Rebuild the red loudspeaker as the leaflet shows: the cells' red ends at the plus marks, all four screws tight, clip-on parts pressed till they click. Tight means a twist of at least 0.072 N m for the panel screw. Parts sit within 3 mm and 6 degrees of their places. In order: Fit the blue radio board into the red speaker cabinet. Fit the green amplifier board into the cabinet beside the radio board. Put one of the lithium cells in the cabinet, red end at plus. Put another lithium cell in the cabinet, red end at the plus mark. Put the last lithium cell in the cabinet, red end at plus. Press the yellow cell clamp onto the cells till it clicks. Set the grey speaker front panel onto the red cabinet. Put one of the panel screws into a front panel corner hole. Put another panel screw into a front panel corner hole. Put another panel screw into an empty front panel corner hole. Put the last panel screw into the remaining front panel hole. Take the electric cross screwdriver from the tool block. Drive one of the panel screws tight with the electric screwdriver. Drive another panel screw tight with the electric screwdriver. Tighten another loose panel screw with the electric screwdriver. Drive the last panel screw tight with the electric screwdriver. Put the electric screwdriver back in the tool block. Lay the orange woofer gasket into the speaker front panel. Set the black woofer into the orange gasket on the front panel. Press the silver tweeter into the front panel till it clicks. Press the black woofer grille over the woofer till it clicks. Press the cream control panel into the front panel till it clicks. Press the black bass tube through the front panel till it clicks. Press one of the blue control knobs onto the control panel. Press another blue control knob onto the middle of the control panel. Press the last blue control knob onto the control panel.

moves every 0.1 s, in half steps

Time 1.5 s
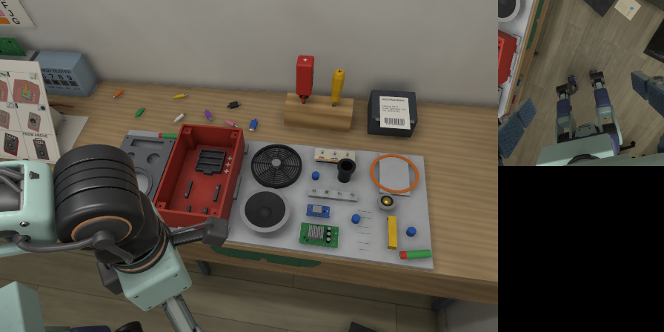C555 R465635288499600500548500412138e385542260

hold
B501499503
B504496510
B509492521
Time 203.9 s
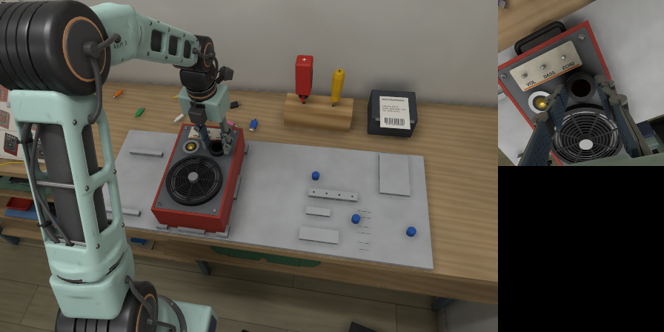C555 R465683393500600500594500465044e446557327

R500514500
R500516500
R500518500
R500520500
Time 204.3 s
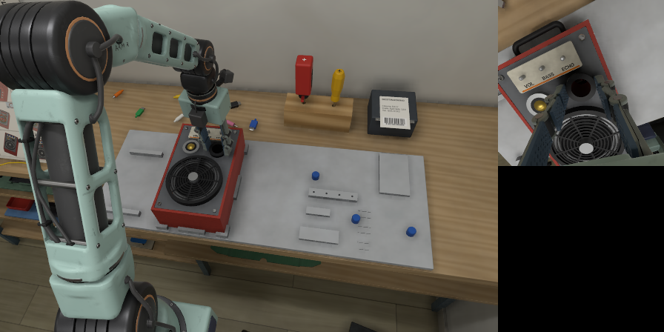C555 R465685393500600500594500465045e447557329

R500526500
R501526501
R500524500
hold
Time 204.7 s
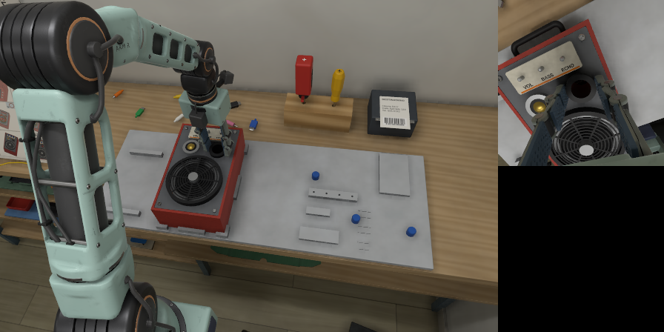C555 R465686393500600500594500465045e447558330

hold
R500516500
R500508500
R500502500
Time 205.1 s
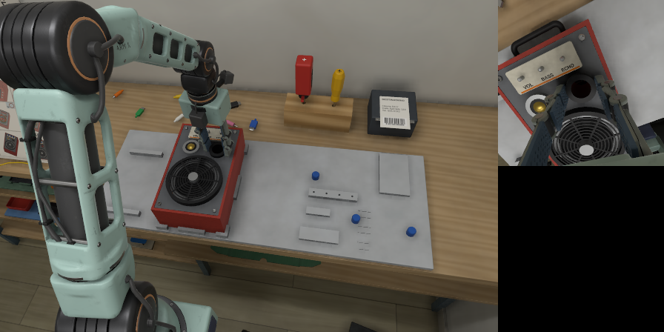C555 R465685393500600500594500465045e446558329

R500496500
hold
R500494500
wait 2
R500494500500500500510
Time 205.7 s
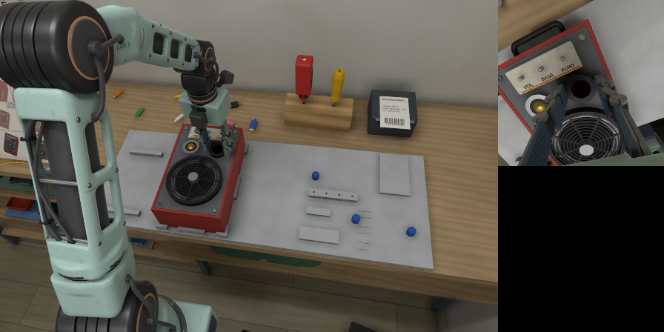C555 R465685393500600499594500465045e446558329

R500494500500500500509
hold
hold
hold
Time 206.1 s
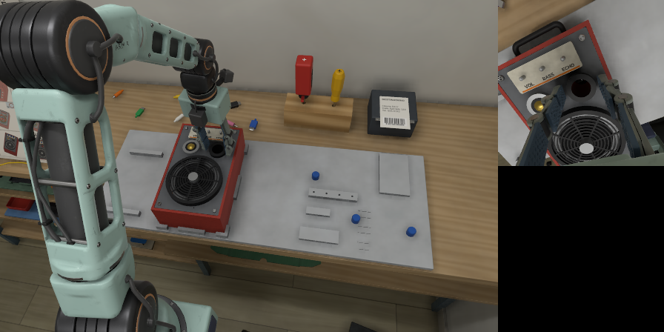C555 R465685393500600500594500465054e446557329

hold
R501480499
R506462498
R526464496
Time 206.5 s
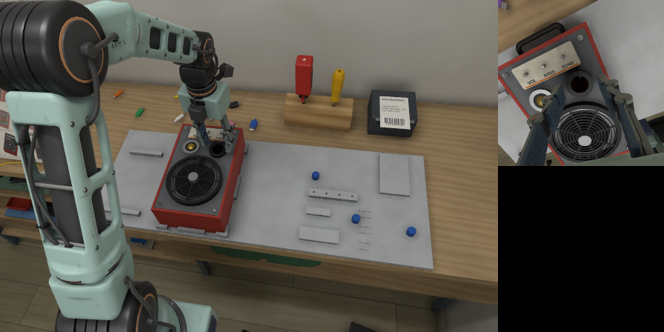C555 R466679393500600500594500465054e446556326

R550482493500500500478
R576500489
R591512485
R599522484
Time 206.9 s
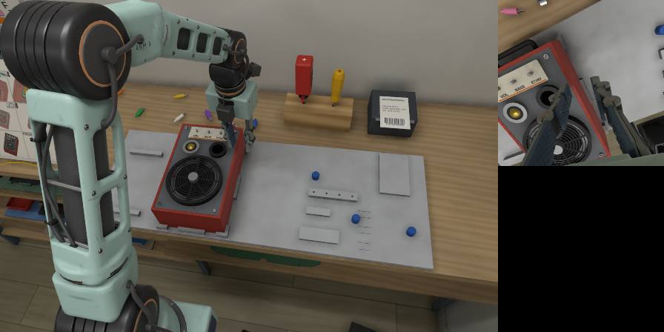C555 R483680390499600500594500465032e452556326

R600526486
R599528484
R596528484
R593532484
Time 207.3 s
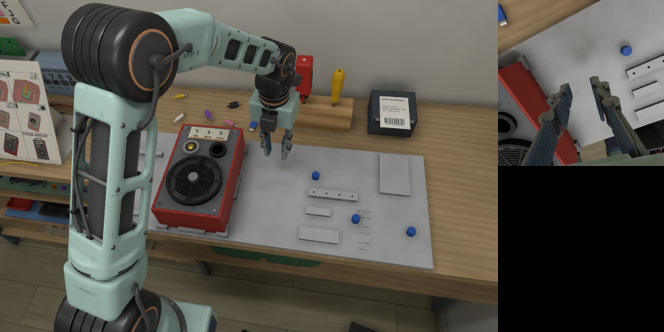C555 R505686387499600499594501465032e463561330

R594534486499500499500
R593540487
R587544487
R563542489
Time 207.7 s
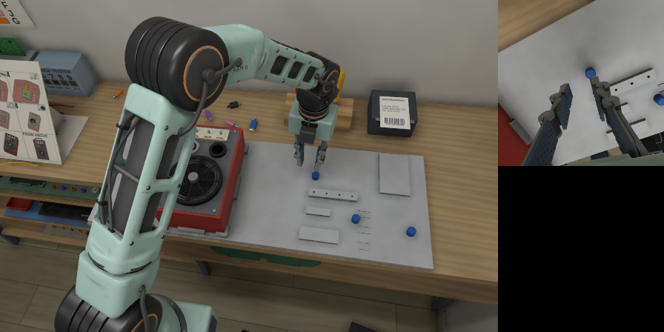C555 R524695384499600499594501465032e475570335

R536536495
R514522498
hold
hold
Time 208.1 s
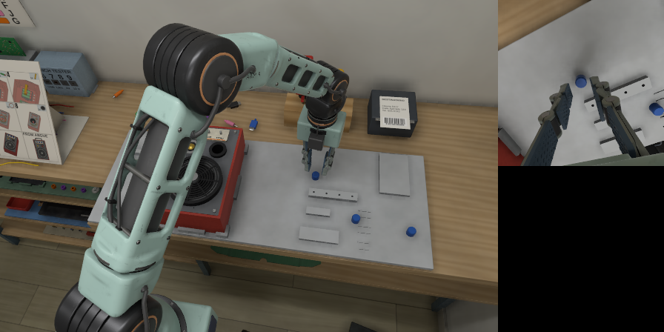C555 R527699384499600499594500465032e479573336

hold
R500518500
R501536499
R500540500
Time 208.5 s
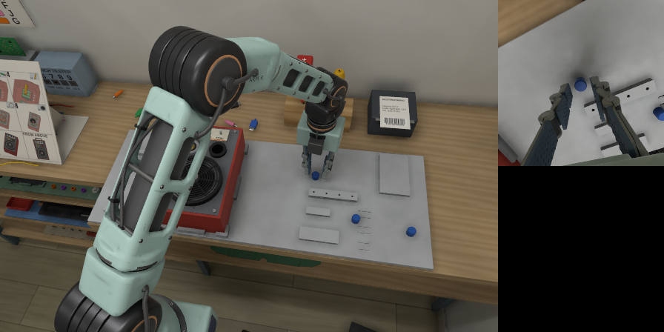C555 R527704384499600499594500465032e480575337

R501528501
R500514500
hold
hold
R500500500
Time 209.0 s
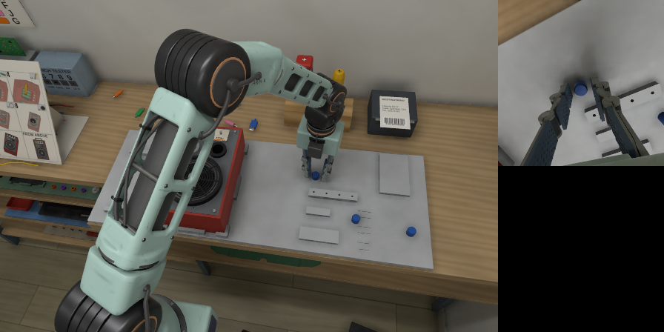C555 R527707384499600499594500465032e481577338

R500500500500500500478
hold
hold
hold
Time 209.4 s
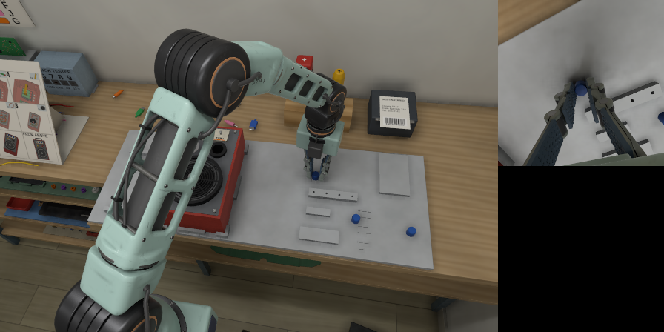C555 R527707384499600499594500465019e481577338

hold
hold
hold
hold
R499472501
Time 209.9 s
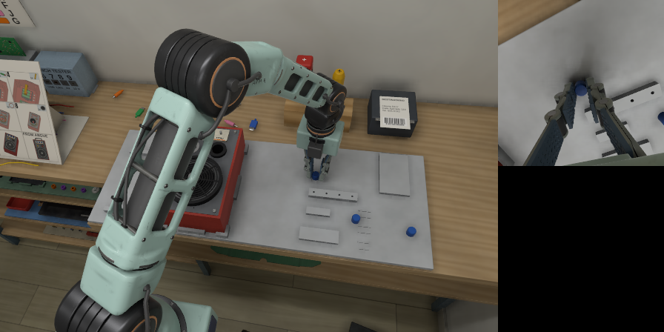C555 R527707384499600499594500465019e481577338

R494442502500502500500e475470487
R473424508500508500500
R447424518500514500500
R428432524500518500500
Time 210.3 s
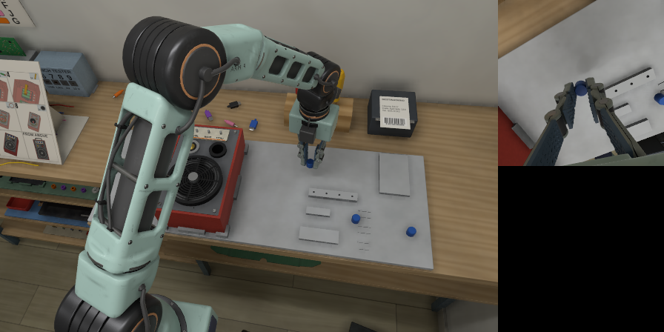C555 R521692386500600500592500460019e473569335

R415446528499522501500
R405460531499524501500
R402470534499526501500
R399474534499526501500
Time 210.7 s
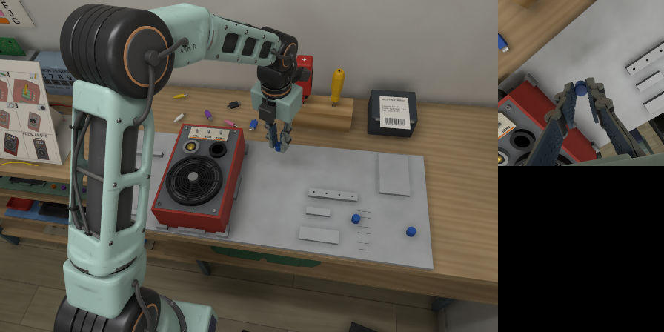C555 R501682392500600499583500444019e460562333

R399478534499526501500
R399480534500526500500
R402482534500526500500
R399484534501526501500
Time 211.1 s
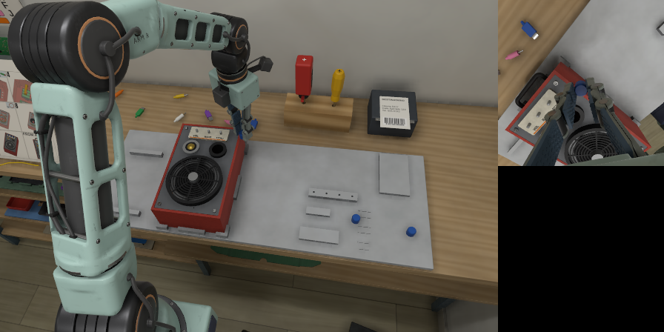C555 R479677399500600499570499429019e448560332

R397488535501526501500
R399492534501526501500
R403498533499526501500
R428510524499520501500
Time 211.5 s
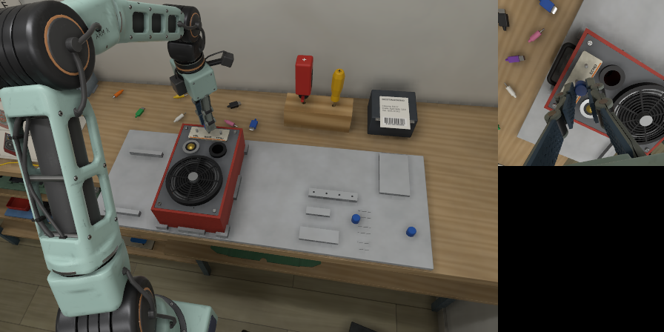C555 R459676406500600499556499417019e438561334

R452520519501512501500
R478514509
R494504502501502501500
hold
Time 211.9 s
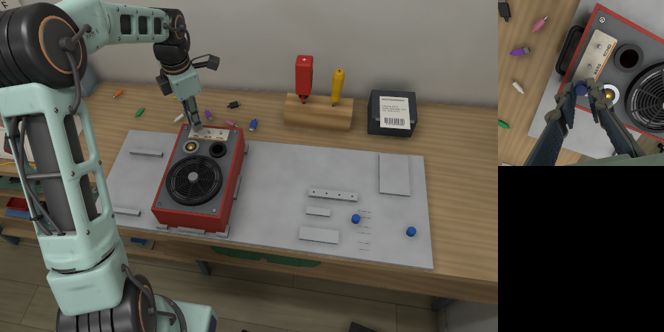C555 R451678409500600499550499413019e435563336

R500500500
hold
R500504500
R500508500
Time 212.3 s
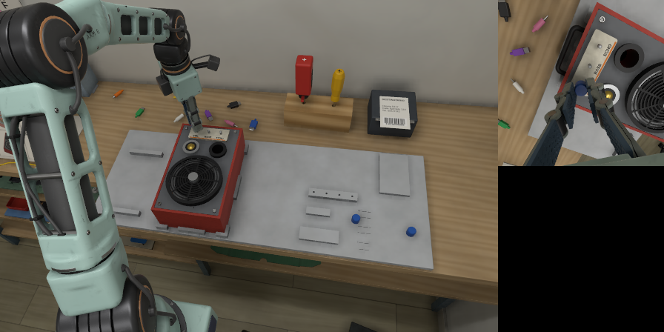C555 R450679409500600499549499413019e435563336

R500512500
R500510500
R500510500
R500510500
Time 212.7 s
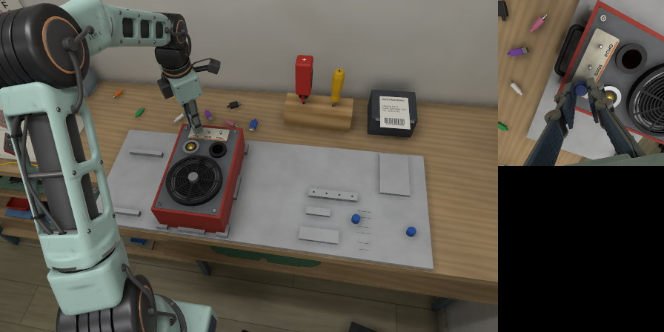C555 R450681409500600499549499413019e435563337

hold
hold
hold
R501504499
R500510500
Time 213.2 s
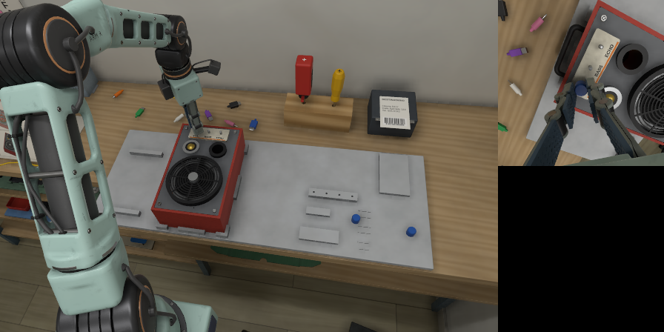C555 R450682409500600499549499413019e435564337

R500514500
R500516500
R500520500
R500522500
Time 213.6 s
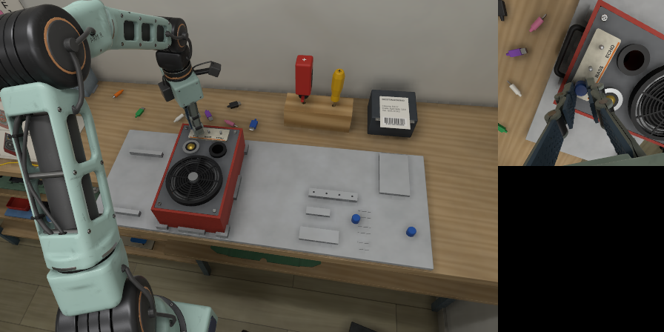C555 R450683409500600500549500413019e435564338

R500522500
hold
hold
hold
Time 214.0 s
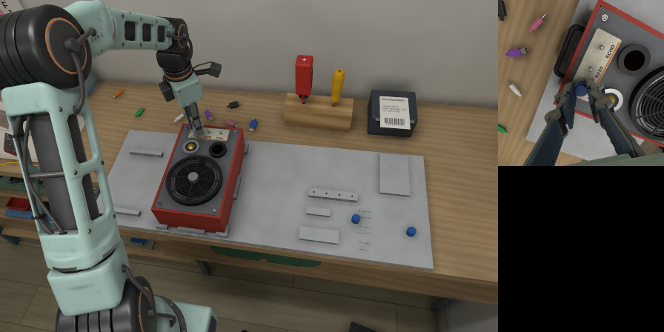C555 R450683409499600500549500413019e435564338

R500514500
R500506500
R500500500
R500496500
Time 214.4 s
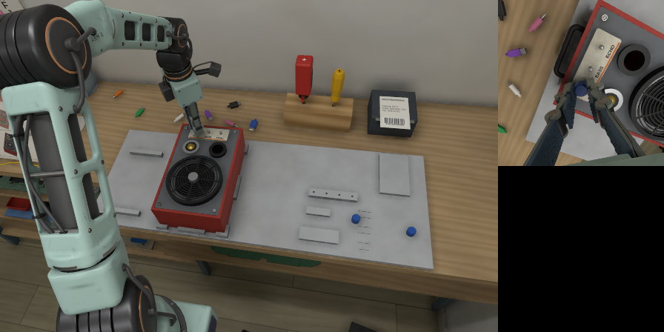C555 R450683409500600499549500413018e435564338

R500494500
hold
hold
R500494500499500499510
R500494500499500499508
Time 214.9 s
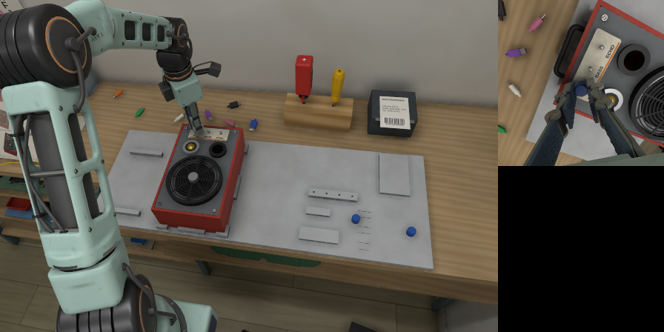C555 R450683409500600499549499413020e435564338

R500496500500500500500
hold
hold
hold
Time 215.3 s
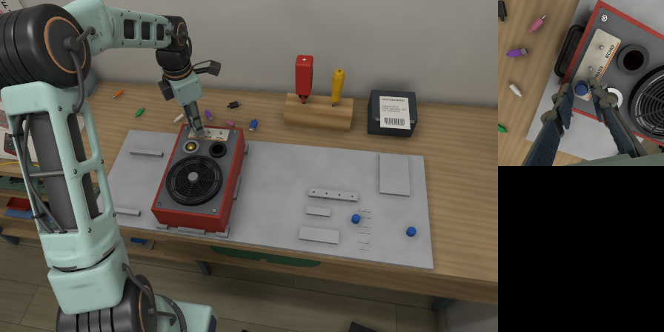C555 R450682409500600499549499413027e435564337

R500476497
R504454496
R521456487
R540474475500500500505
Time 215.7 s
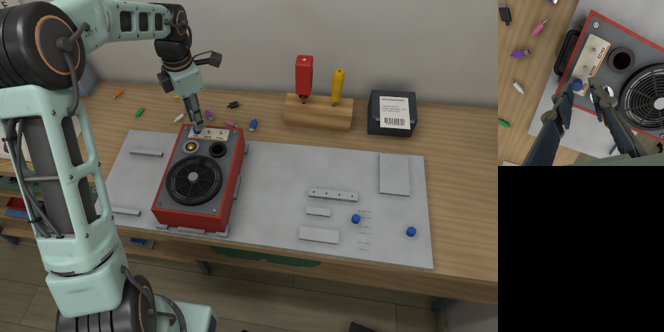C555 R453675407500600499549499413027e436561334

R565492461
R584504450
R589514447
R589518447
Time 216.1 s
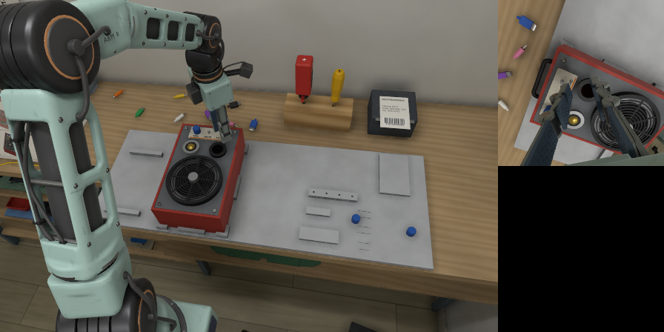C555 R472676396500600499549500413032e442557329

R589520447
R588522448
R589524447
R588524446
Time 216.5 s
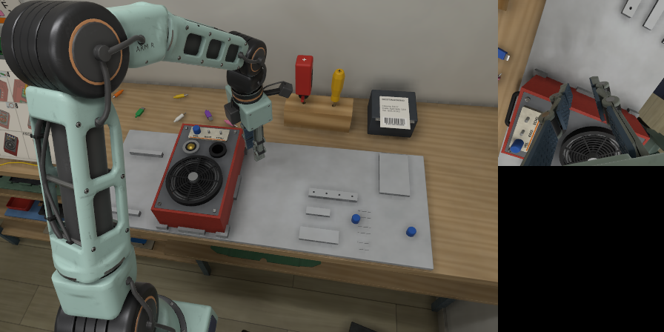C555 R491681385499600500549500413032e451557328

R587522447
R591522446500500497500e537508502
R589522447e538510504
R588522446
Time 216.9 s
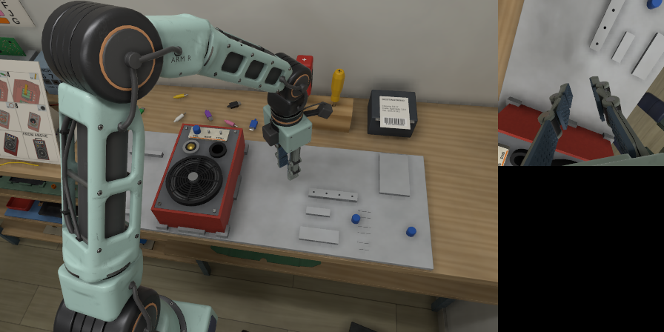C555 R511686373500600500549500413032e460559328

R588524446
R588524448
R589524447
R589524447
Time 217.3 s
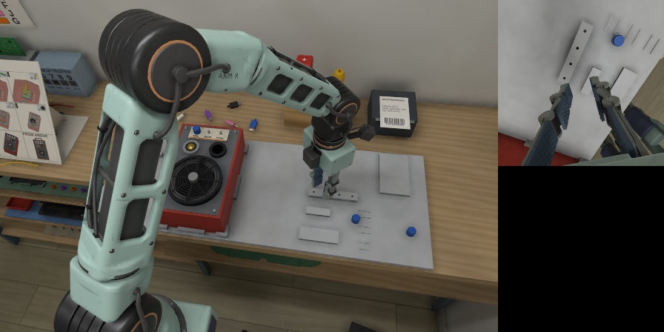C555 R531691362500600500549500413032e472563328

R587528447
R581530449
R565530461
R545526473
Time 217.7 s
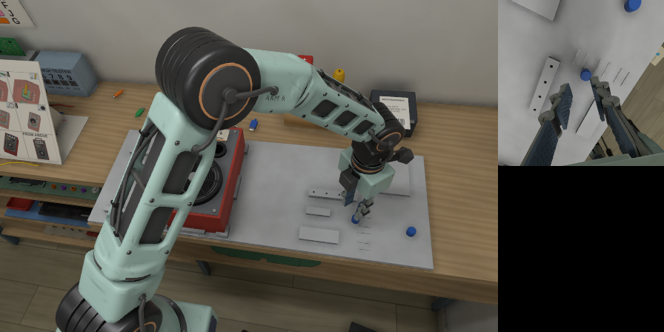C555 R547698352499600500549500413032e485569327

R522516489
hold
R500500500
hold
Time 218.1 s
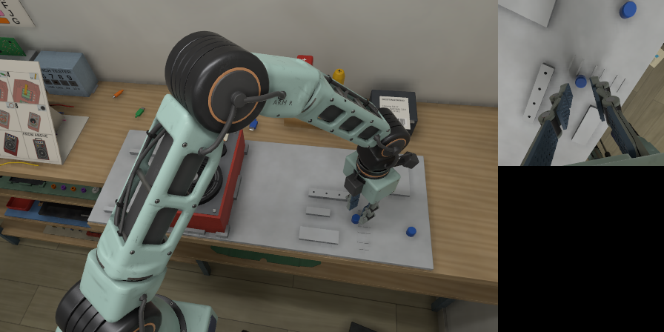C555 R548699351500600500549500413032e487570327

R500500500500502500500
R500502500500514500500
R500508500500526500500
R499512501500532500500
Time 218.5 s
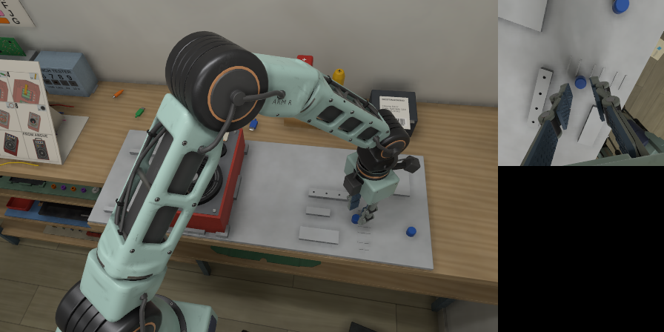C555 R548700351500600500540500408032e487571328

R500514500500532500500
R499516499499530501500
R500520500499526501500
R501524501500514500500
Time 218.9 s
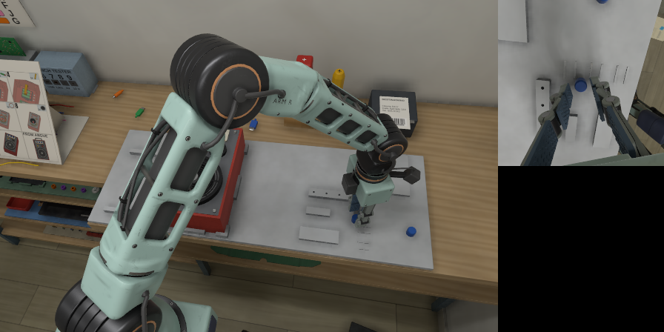C555 R548704351499600499517499402032e487574331

R500524500
R499514499
hold
hold
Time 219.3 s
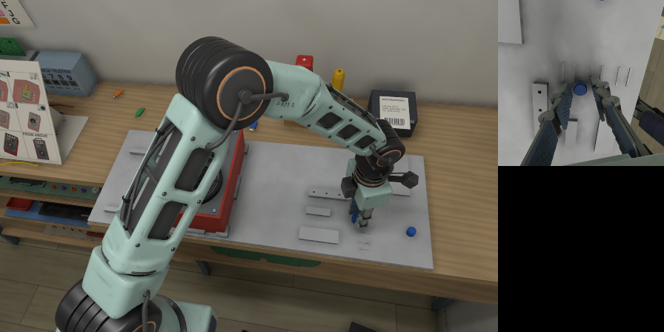C555 R548707351500600499517499401032e488575332

R500500500500500500478
hold
hold
hold
